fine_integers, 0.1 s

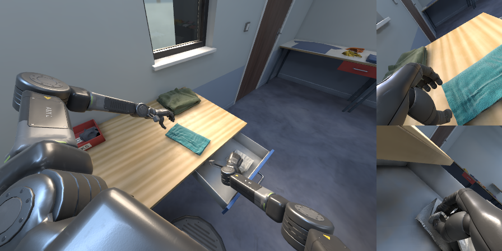R 559 -16 692, 42 -4 -91, 90 -9 43, 1, tips 17 45 121, 21 61 125, 4 60 124, -13 58 121, -27 60 109. L 496 407 888, 14 -16 -98, -96 20 -17, 52, tips 15 -13 124, 21 -80 125, 4 -80 125, -13 -80 121, -27 -83 109. Base. Head 28 45. Camera 68 41 1441, 61 33 -72, 47 -88 0
55872,-1597,69186,20658,18686,4160,72,1653,4457,12103,2104,6067,12461,411,5991,12382,-1264,5818,12138,-2741,6011,10896,49590,40730,88791,-19482,24257,-3329,5196,1545,-1285,12402,2105,-7962,12497,415,-7999,12513,-1264,-8049,12118,-2740,-8260,10932,0,0,0,4878,7925

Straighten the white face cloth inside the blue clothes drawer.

55912,-1522,69285,20624,18738,4161,0,1952,6850,10903,2002,4413,11840,405,5289,12171,-1263,5716,12133,-2743,5926,10896,49587,40738,88786,-19482,24258,-3329,5233,1524,-1269,12398,2102,-7981,12499,418,-8005,12509,-1261,-8068,12120,-2739,-8277,10929,6,-3,-3,4883,7923
